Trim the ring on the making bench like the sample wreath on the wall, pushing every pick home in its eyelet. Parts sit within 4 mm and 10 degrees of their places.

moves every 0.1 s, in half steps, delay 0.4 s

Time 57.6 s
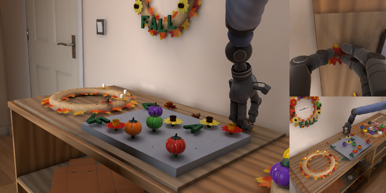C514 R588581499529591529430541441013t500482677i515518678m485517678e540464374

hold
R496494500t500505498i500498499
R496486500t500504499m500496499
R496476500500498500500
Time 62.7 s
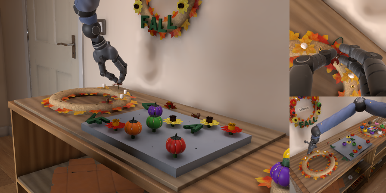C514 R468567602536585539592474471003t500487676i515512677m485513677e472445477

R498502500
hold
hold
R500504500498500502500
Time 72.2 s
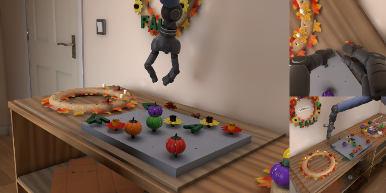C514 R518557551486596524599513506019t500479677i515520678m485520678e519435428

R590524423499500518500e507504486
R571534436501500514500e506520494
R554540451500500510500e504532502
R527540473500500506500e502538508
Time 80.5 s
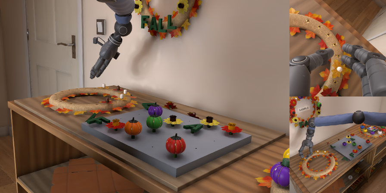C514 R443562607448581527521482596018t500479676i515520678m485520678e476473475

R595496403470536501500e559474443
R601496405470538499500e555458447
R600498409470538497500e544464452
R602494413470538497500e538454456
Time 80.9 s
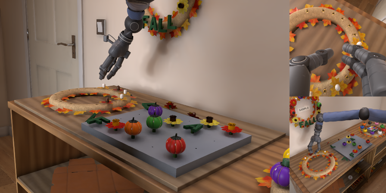C514 R459560587452584523539497592019t500479676i515520678m485520678e497474457

R602502413470540497500e530462462
R606500413472542495500e528466459
R608500415474540495500e522464463
R606508417476540493500e519474471
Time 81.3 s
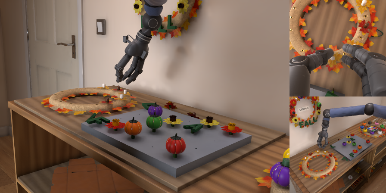C514 R481559567458589518563514577019t500479676i515520678m485520678e511467442

R608506425478538493500e513468475
R609510427478536493500e511476485
R611516429480534493500e508498490
R611512438482532493500e502504502
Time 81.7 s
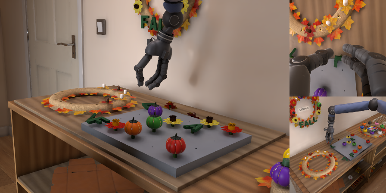C514 R504560548464593511582526550019t500479676i515520678m485520678e520459431

R598520453486526493500e491512518
R581524470490520492500e484504533
R560524489492514494500e472504547
R538522506496510496500
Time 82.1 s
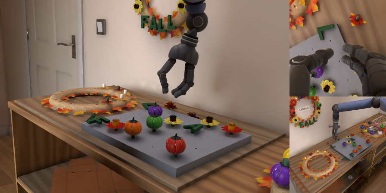C514 R528564532470595505594528521019t500479676i515520678m485520678e523455424

R514514509498504496500
R504496504
hold
R496498498
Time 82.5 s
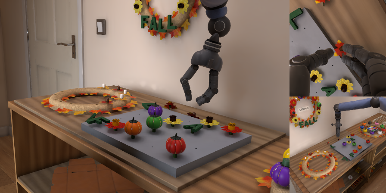C514 R547569525474596502596526504019t500479676i515520678m485520678e521454428

R496500500
R490512502498498496500
R486524501496496494500
R484532501496496494500
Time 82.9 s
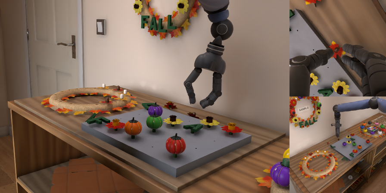C514 R550571526475597501597525502019t500479676i515520678m485520678e520456431

R488532501498496496500
R490526498
R492516498
R494506498
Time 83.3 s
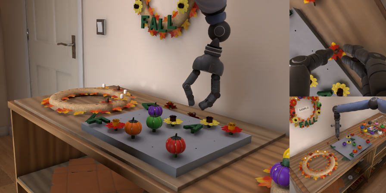C514 R548574527477597499597523503019t500479676i515520678m485520678e519457433

hold
R496496498
hold
hold
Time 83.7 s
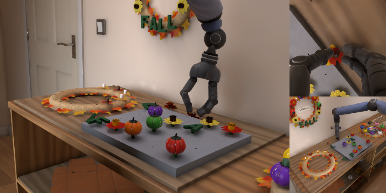C514 R547580527479598498598522504019t500479676i515520678m485520678e518461434

hold
hold
R496496496
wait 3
R496500500t500505500i500496500m500496500
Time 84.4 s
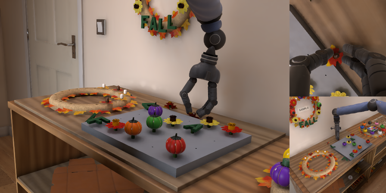C514 R547581527479598498598521504019t500479676i515520678m485520678e518461434

hold
R494500500t500505500i500496500m500496500
Rt500504500i500496500m500496500
Rt500501500i500500501m500500501
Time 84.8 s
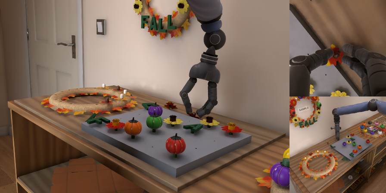C514 R547580526479598498598521504018t500479676i515520678m485520678e518461433

R498496498t500503498i500498499m500498499
R498488498t500503499
R494476498i500498499
R486458491502498500500m500498500
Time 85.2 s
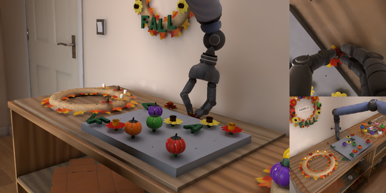C514 R547581527479598498598521504008t500485677i515515678m485516678e518461433

R473442481504492502500e522460467
R455422478506486504500
R435408483508482506500
R414404496510478508500t500501499i500499500m500499499
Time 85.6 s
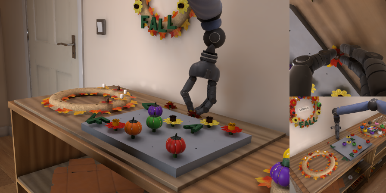C514 R546578527479598498598521504006t500486676i515514677m485516678e519460433

R400406511510474508500t500499501i500499501m500499500
R391416529512470509500t500501500i500501500e496462498
R384426542514468509500t500502499i500499499m500498499e491470510
R382438552516468509500t500499501i500500501m500499501e487482521
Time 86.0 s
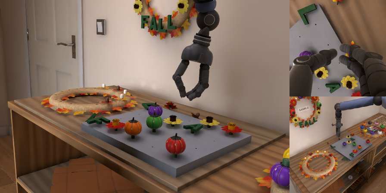C514 R536561523477597502596523516004t500487676i515513677m485514678e525449421

R381446560518468509500t500498501e483490531
R381456570518466509500i500500501e478494541
R382464576520464509500e474502549
R386476580520466507500e471510555
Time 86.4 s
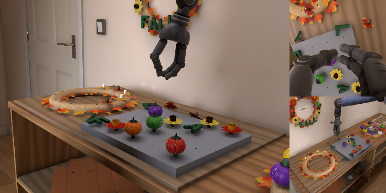C514 R513544529472596506589524539001t500489675i515513677m485512677e526440416

R413484564518474505500e476514545
R456492532e487512525
Re498506504
hold
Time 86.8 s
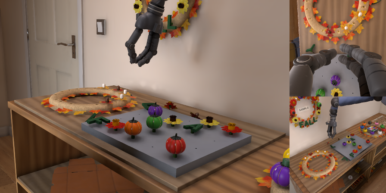C514 R489536544464593511575521563004t500486677i515513678m485512678e522437424

R498498498
hold
R496498500
R502496496 B500500501
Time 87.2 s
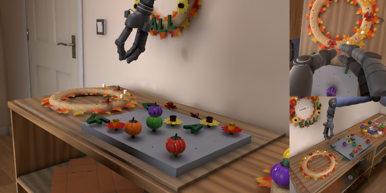C514 R481534551462591513569519570004t500486677i515513678m485512678e519438429

R508496490500502500500 B500500504
R515498485500504500500 B500500507
R523498479500504500500 B500500510
R529498473500506500500 B500500513
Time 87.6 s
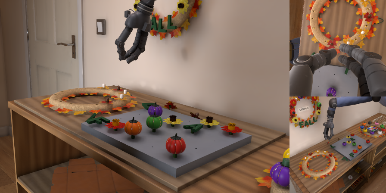C514 R481534551462591514569519570004t500486677i515513678m485512678e519438429

R532498468500506500500 B500500516
R538498464500506500500e522502461 B500500519
R542496460500508500500e522498459 B500500520
R546496458500510498500 B500500522
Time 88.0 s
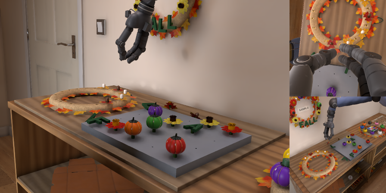C514 R481534550461591514569518570004t500486677i515513678m485512678e521438428

R548498456500508498500 B500500523
R548498456500508500500 B500500523
R548498456498508500500 B500500522
R546498458498510500500e524504455 B500500522
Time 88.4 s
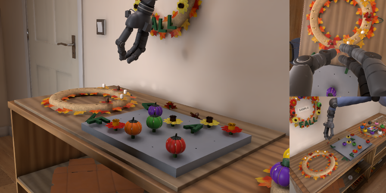C514 R481534550461591514569518570004t500486677i515513678m485512678e524438429

R544496460500508500500e522502457 B500500521
R540496462500506500500e522504457 B500500519
R536498466500506500500e520506461 B500500517
R529498473500506500500 B500500514
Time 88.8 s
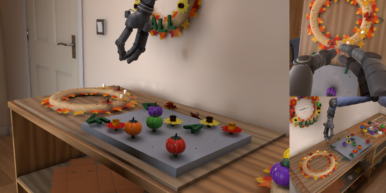C514 R481534550462591514569518570004t500486677i515513678m485512678e527440429

R521496479500504500500 B500500512
R515496483500504500500 B500500509
R508496490 B500500505
hold
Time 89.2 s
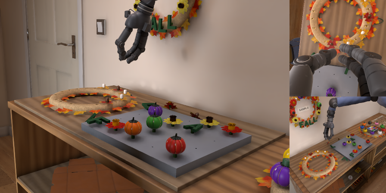C514 R481534550462591514569518570004t500486677i515513678m485512678e529440430

R498498498
hold
hold
R496496496t500499500m500501500
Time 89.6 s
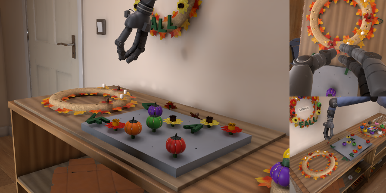C514 R481534551461591514569518570004t500486677i515513678m485512678e530440430

R493490478500502500500t500492500i500507500m500508500
R500486460498506498500
R544492462496512498500
R589506478494516498500e511502475
R618526498492520496500e502506498
R623542514492522496500e493512520
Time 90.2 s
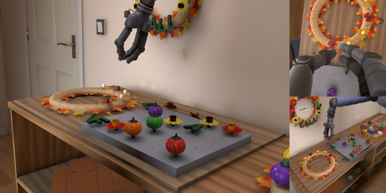C514 R480534549461591514569518570007t500485677i515514678m485514678e531440428

R615560526490524494500
R608570535492526494500
R588584542494524494500
R572592547494522492500
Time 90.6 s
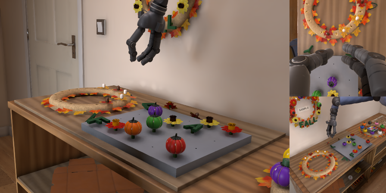C514 R497536544465592515577520561019t500479677i515520678m485520678e534441423

R550592546496520492500e463550572
R528580541498516494500
R514562531500510494500
R503546520500506496500
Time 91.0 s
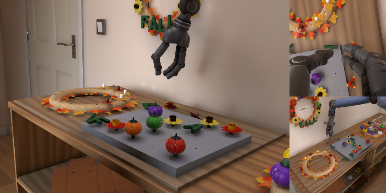C514 R521551551468594514586522545019t500479677i515520678m485520678e530447432

R498522510
hold
R498496500
hold
